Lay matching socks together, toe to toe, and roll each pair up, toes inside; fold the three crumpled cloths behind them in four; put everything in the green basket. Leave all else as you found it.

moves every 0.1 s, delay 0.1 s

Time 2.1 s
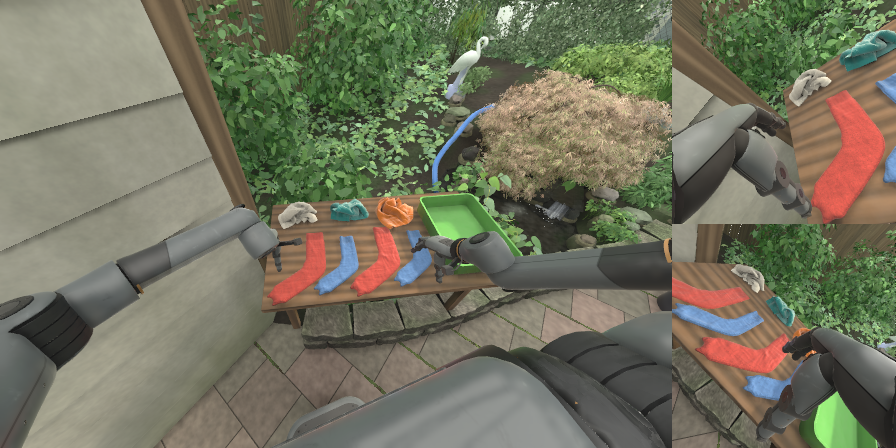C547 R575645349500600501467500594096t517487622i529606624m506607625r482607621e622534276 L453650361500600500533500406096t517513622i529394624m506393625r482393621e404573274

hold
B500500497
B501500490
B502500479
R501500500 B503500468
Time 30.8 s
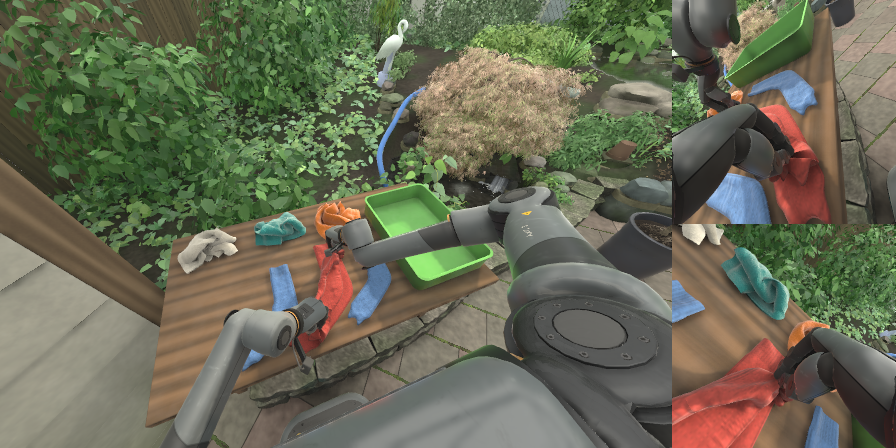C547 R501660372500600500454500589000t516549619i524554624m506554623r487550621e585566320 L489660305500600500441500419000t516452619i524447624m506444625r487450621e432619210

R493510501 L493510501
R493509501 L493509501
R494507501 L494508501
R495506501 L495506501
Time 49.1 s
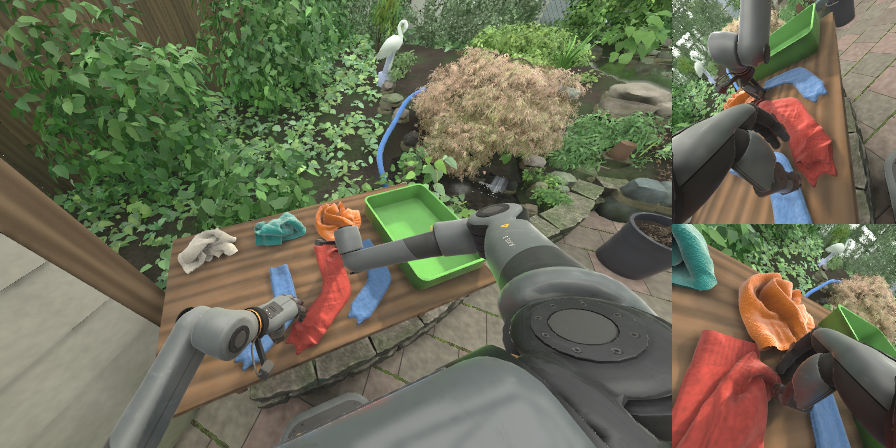C547 R512667378499600499518501598015t517533622i525563624m506566624r486564621e579574320 L473647301500600500442500419047t517485623i526421624m506422624r485421621e418613206

Rt500496502i500499501m500498500r500499500
Rt500501500i500499500r501494500
Rt501509498i500494499m500496499
R500503498t500501500i500497500m500498500r500498500
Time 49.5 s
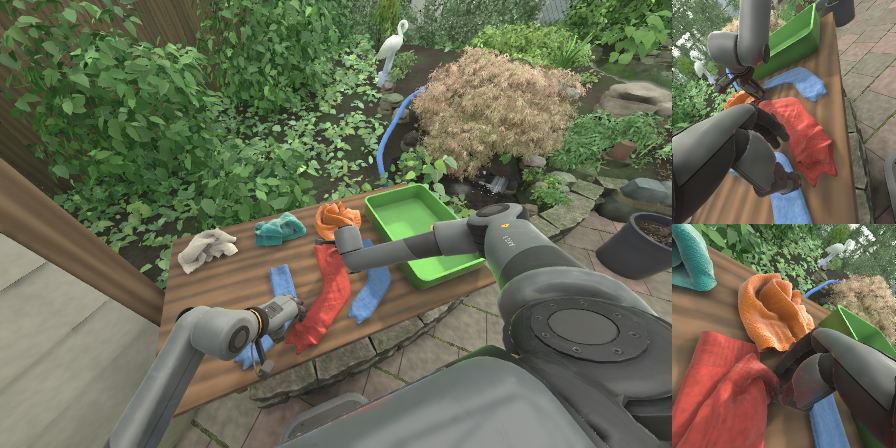C547 R512667379499600500518500598017t517531623i525565625m506565625r486564621e579574320 L473647301500600500442500419047t517485623i526421624m506422624r485421621e418613206

Rt501506499i500496499m500498499r500497500
R501502499t501513496i499492498m500496499r500497500
Rt503522491i499487495m500493497
Rt504527487i499484494m500491497r500498500
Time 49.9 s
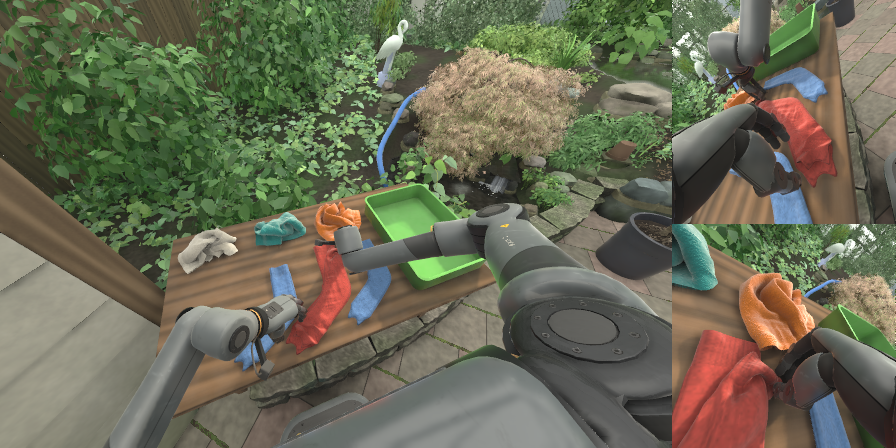C547 R512667378499600499518501598006t517538622i525559624m506562624r486560621e580574320 L473647301500600500442500419047t517485623i526421624m506422624r485421621e418613206

Rt503519491i499488495r500498500
R499500499t503516492i499488495m500495498r500498500
Rt504517491i499485494m500495498r500497500
Rt504515492i499485494r500497500
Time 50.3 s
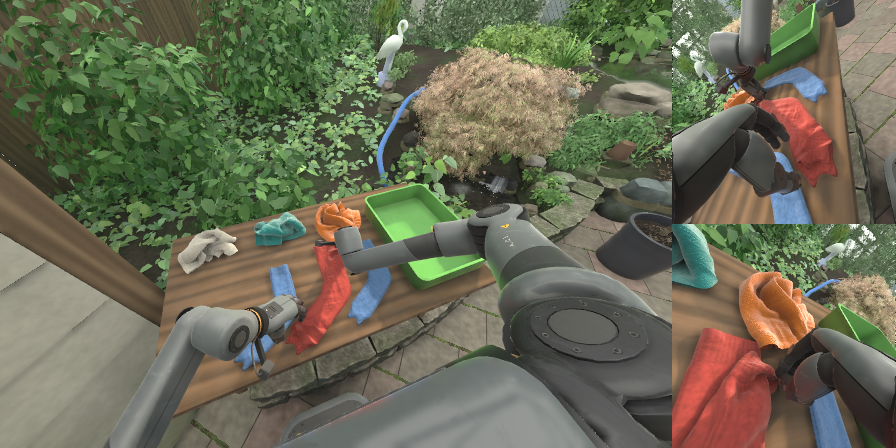C547 R512668378500600500518501598000t516550617i524556623m506555622r487557621e580575319 L473647301500600500442500419047t517485623i526421624m506422624r485421621e418613206

Rt504516491m500494498
R500501499t505519490i499483493m500493498r500498500
Rt505519489i499483492
Rt505520489i499482492m500493497r500498500
hold
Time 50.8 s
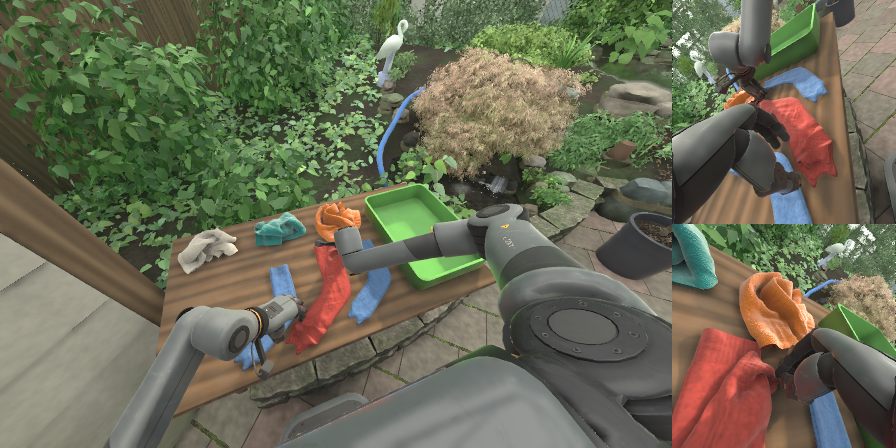C547 R512668378499600500518500598000t516551618i524555623m506554623r487553621e580575319 L473647301500600500442500419047t517485623i526421624m506422624r485421621e418613206

Rm500493497
Ri498481492m500492497
Rt505521488r500499500
hold
Ri498481491m500492496r500499500
Rt506522487r500499500
R500501500m500491496
R499499501500497500500
R498495503500494500500
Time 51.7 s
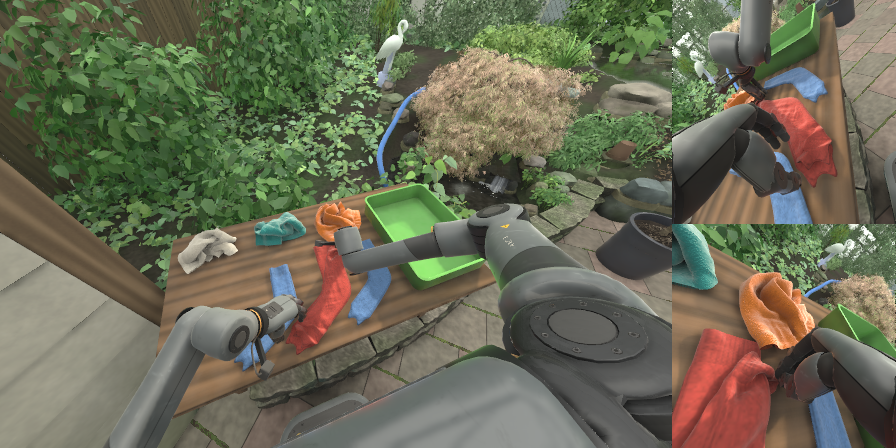C547 R512667378499600500518500598000t516550619i524554624m506554623r487551621e580575319 L473647301500600500442500419047t517485623i526421624m506422624r485421621e418613206

R498490506500492500500i498480491r500499500
R497488507500491500500e503487504
R496488507500489500500
R496489507500488500500t506523487i498480490
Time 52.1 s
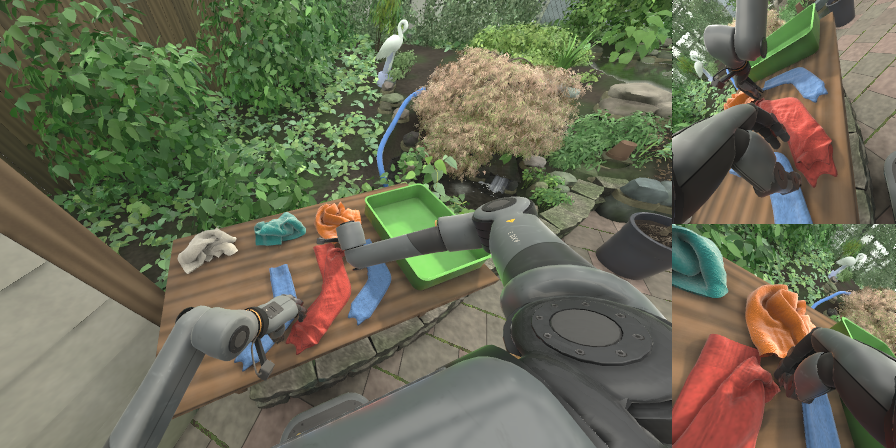C547 R511663380500600500505500600000t516550619i524554624m506553623r487550621e581571320 L473647301500600500442500419047t517485623i526421624m506422624r485421621e418613206

R496491507500488500500
R495494506500488500500
R495497506500487500500r500502500
R493500506500486500500t506523486m500491495
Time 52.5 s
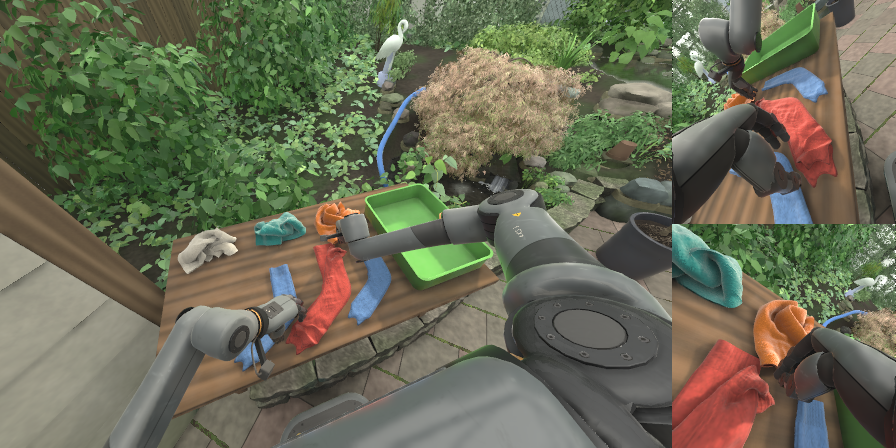C547 R509660383500600500487500599000t516550619i524554624m506553624r487550621e582567321 L473647301500600500442500419047t517485623i526421624m506422624r485421621e418613206

R491502505500485501500t505521488i498481491m500492496
R489503504500485501500t503514492i499486494m500494497
R488504504500484500500t502506496i499491497m500497499
R487504504500484500500t501499499i500496499m500499500e490496505
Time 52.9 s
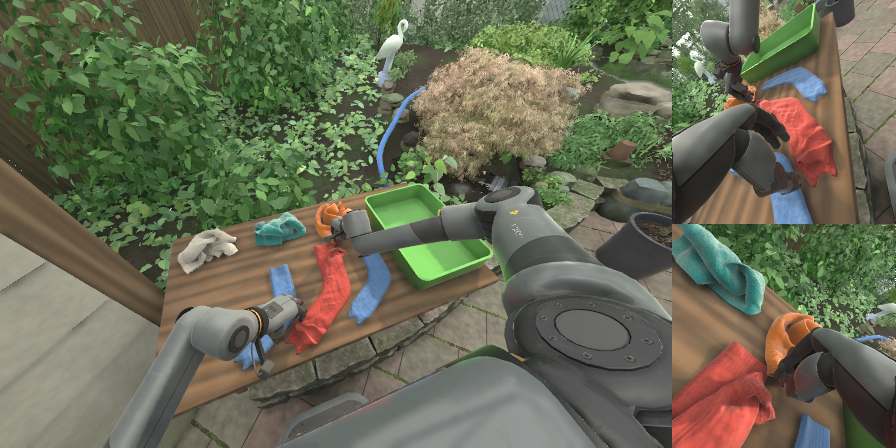C547 R504661385500600500464500593000t516550619i524554624m506553624r487552621e581567322 L473647301500600500442500419047t517485623i526421624m506422624r485421621e418613206

R488503504500485500500t500492502i500500501m500502501e489495506
R489503503500486501500t500492502i500501500m500502501e490497505
R491503502500488501500t500499500i500497499m500500501r500498500e491498504
R493502502500491500500t503516493i499488494m500495497
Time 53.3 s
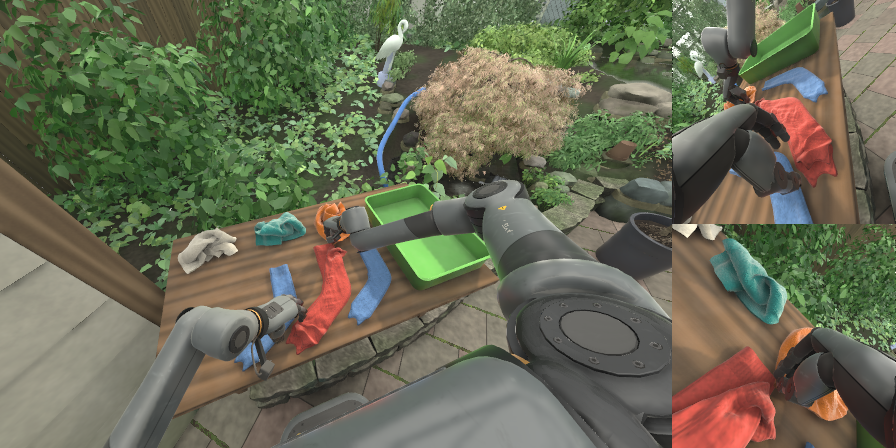C547 R499663386500600499444500583000t516543620i524555625m506555625r487552621e576565324 L474648301500600500442500419047t517485623i526421624m506422624r485421621e418613206

R496501502t505529485i498481491m500490495
R498501500500499500500t500491503i500499501m500498500r500497500
Rt501493504i500498501m500497501
Rt501494504i500496500m500496501
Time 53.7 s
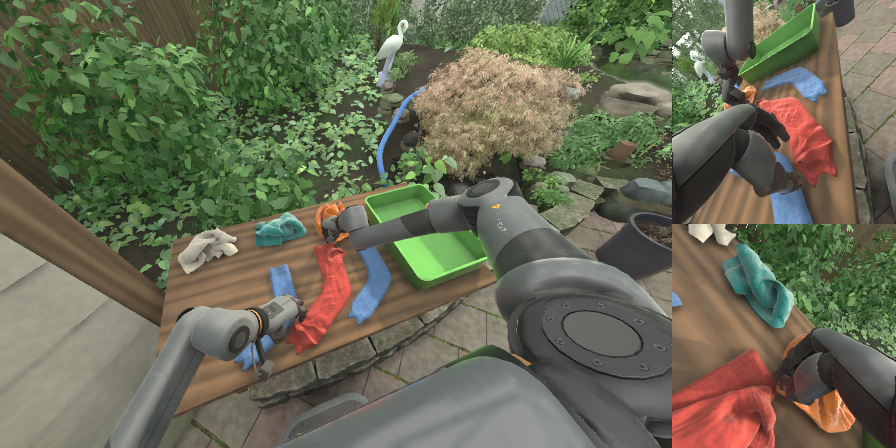C547 R498664387500600499439500580000t515545620i524553625m506553625r487549621e574565325 L474648301500600500442500419047t517485623i526421624m506422624r485421621e418613206

Ri500495499m500495500
Rt501502501i500495498
Rt501504500i500496499
Rt501505500
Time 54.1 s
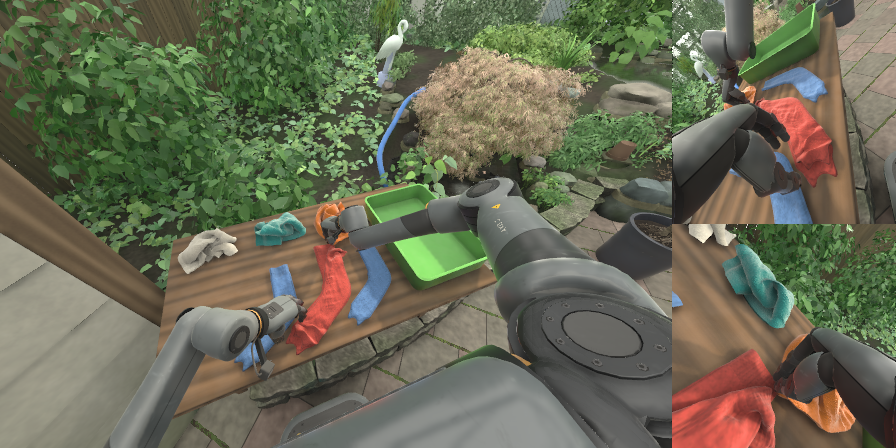C547 R498664387500600499440500580000t516540624i524551625m506550626r487548621e574565325 L473648301500600500442500419047t517485623i526421624m506422624r485421621e418613206

Rt501508499m500497498
Rt503519492i499488495m500492496
Rt505532483i498479490m500488493
Rt507538478i498475488m500486492
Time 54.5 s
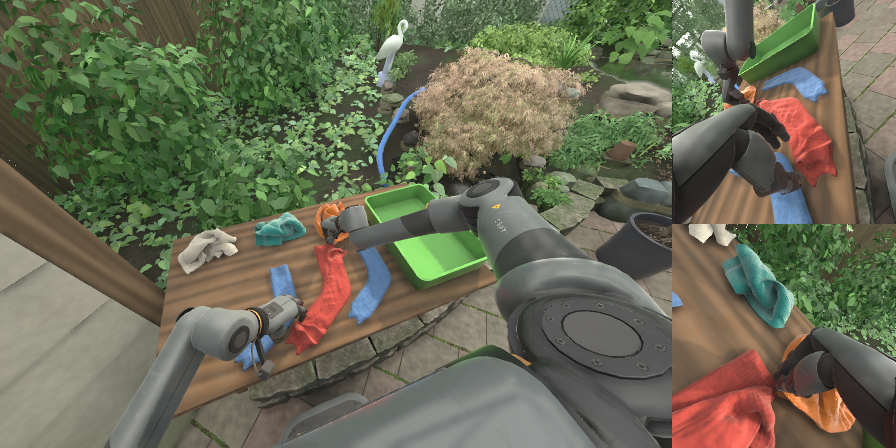C547 R498664387500600499440500580000t516543624i524551625m506550626r487548621e574565325 L473648301500600500442500419047t517485623i526421624m506422624r485421621e418613206

Rt507536479i498476488
hold
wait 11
R500496500 L500497500
R500500500 L500500500
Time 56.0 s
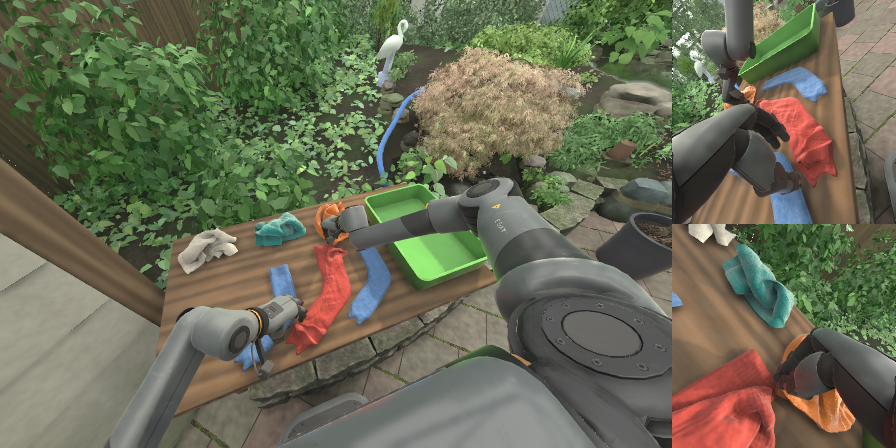C547 R498664387500600499440500580000t514545623i524549625m506550626r487548621e574565325 L473648301500600500442500419047t517485623i526421624m506422624r485421621e418613206

hold
hold
hold
hold
R506498500500502500500
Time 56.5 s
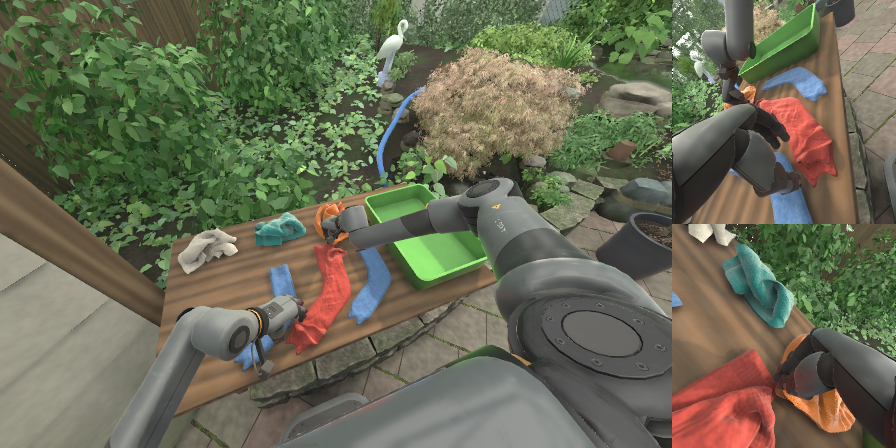C547 R498664387500600499440500580000t514545623i524549625m506550626r487548621e574565325 L473648301500600500442500419047t517485623i526421624m506422624r485421621e418613206

R513496499500503500500t507530484i498481490m500488493
R518495499500504500500t504512494i500494496m500497496r500505500
R522494499500506500500t503500500i500502500m500500498r500504500
R525492499500507500500t502491501i501507500m500507499r499508500
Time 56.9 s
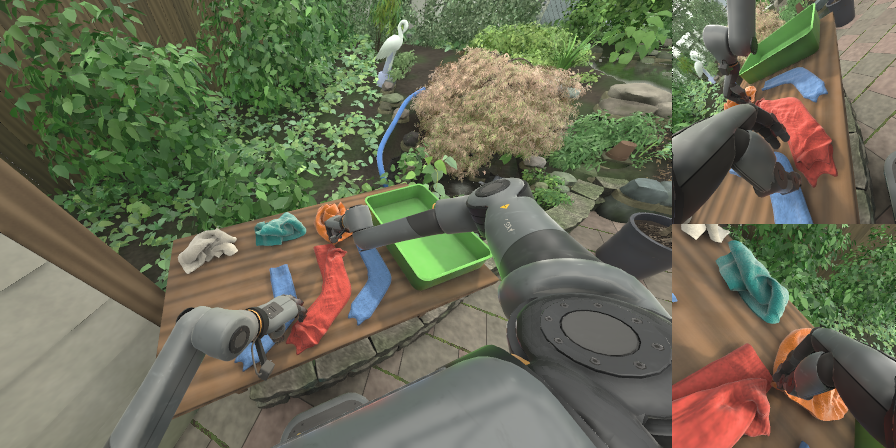C547 R502662387500600500443500582000t515545623i524551625m506551626r487548621e578564324 L474648301500600500442500419047t517485623i526421624m506422624r485421621e418613206

R526492499500507500500t501495501i500502500m500502500r500504500
R528492499500507500500t501490501i501506500m500507500r499508500
R528491500500507500500t500497500i500502500m500502500r500503500
R529492499500507500500t500492500i501507500m500507500r499507500
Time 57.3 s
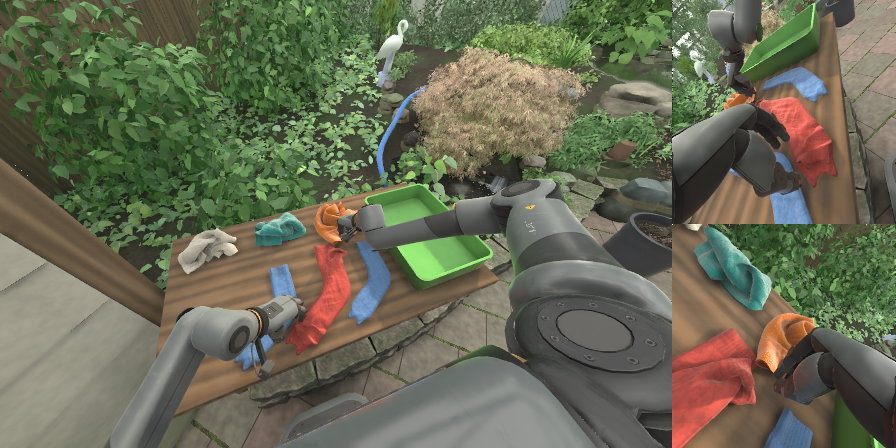C547 R514659386500600500452500588000t517539623i524556625m506555625r487556621e587562320 L473648301500600500442500419047t517485623i526421624m506422624r485421621e418613206

R527492499500507500500t500498500i500501500m500502500r500501500e516489492
R525493499500507499500t500493500i501506500m500507500r499506500
R522493500500506499500t500498500i500501500m500502500r500502500
R519495499500505500500t500493500i501507500m500507500r499507500
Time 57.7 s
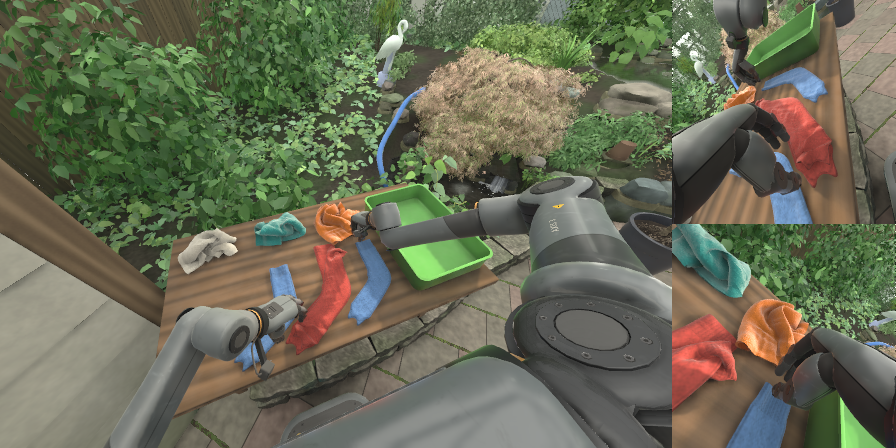C547 R526655386500600500462500592011t517533624i525560625m506561625r486561621e594557316 L473648301500600500442500419047t517485623i526421624m506422624r485421621e418613206

R515496499500504500500t500489500i501511500m500510500r499510500
R508498499r499510500
R503499501500501500500
hold
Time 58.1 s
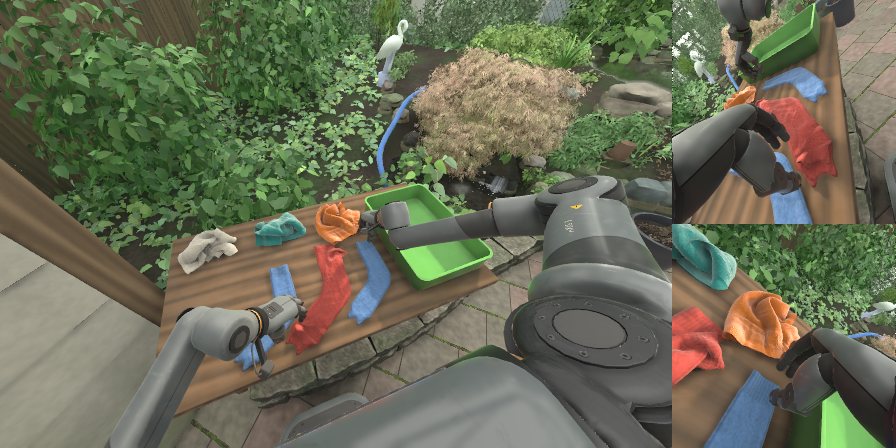C547 R532654386500600500467500594031t517523624i526571625m506571625r485571621e598556314 L473648301500600500442500419047t517485623i526421624m506422624r485421621e418613206

hold
hold
L502499500500501499500
L506497501501502498500
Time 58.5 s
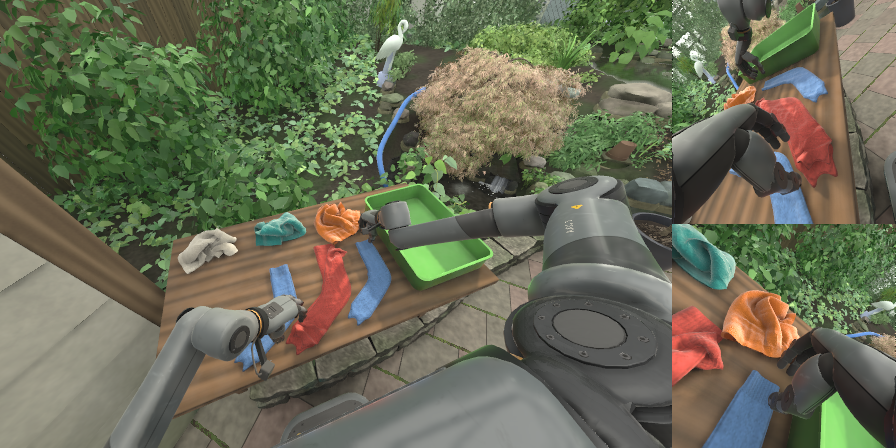C547 R532654386500600500467500595036t517520623i526573625m506573625r485573621e598556314 L473648301500600500442500419047t517485623i526421624m506422624r485421621e418613206

L512494501503505496500
L519490502504507494500e497500506
L525486503505509492500e495499510
L530482502506511489500e496499511
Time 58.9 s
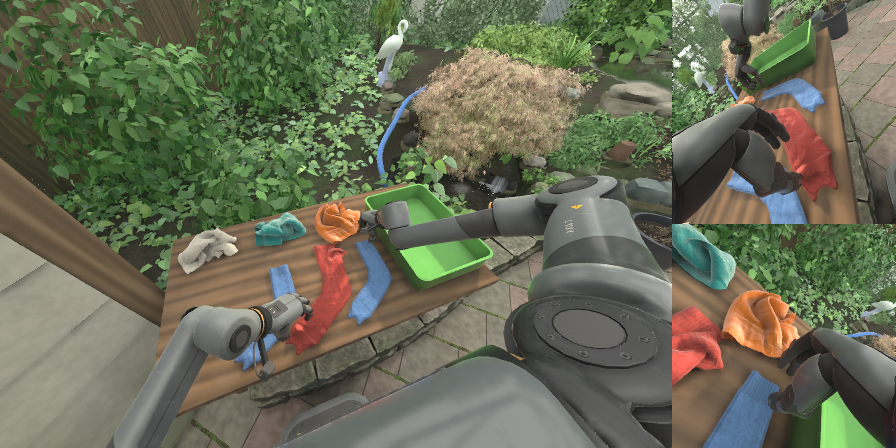C547 R532654386500600500467500595036t516520623i526573625m506573625r485573621e598556314 L479645302506600503436506423047t517485623i526421624m506422624r485421621e418613208

L533478502507512487500e496500511
L536474501508513485500e496500513
L537470500509513484500e495499515
L537467500509513482500e494498516
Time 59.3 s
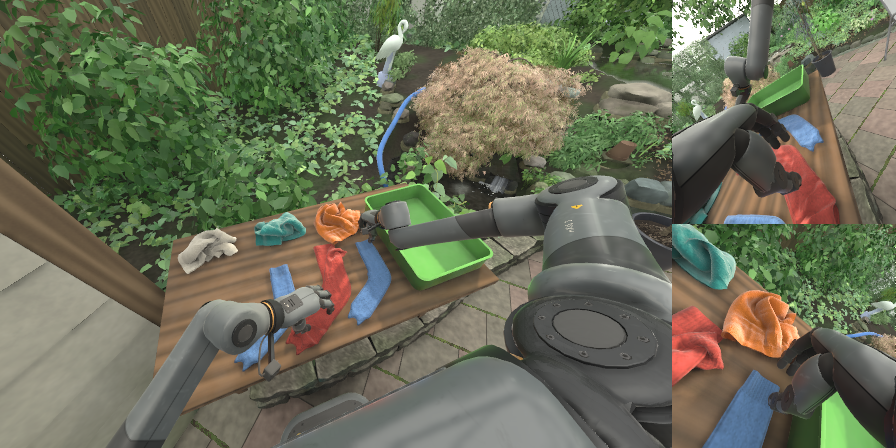C547 R532654386500600500467500595036t516520623i526573625m506573625r485573621e598556314 L494635303525596510427526437047t517485623i526421624m506422624r485421621e416613213

L535464500509512481500e494497518
L532462502509509480500e494497519
L529462504507507479500e494496519
L524464506506505479500e495495520
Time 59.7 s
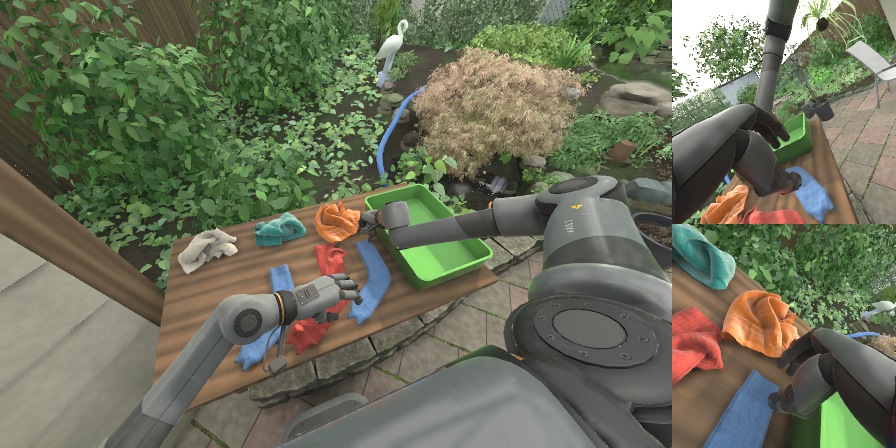C547 R532654386500600500467500595036t516520623i526573625m506573625r485573621e598556314 L510619303552584516428554455047t517485623i526421624m506422624r485421621e413612221

L519468511504501481500e495495521
L515473516501498483500e495494522
L511481520499496485500e495493522
L506491524497493488500e495492521
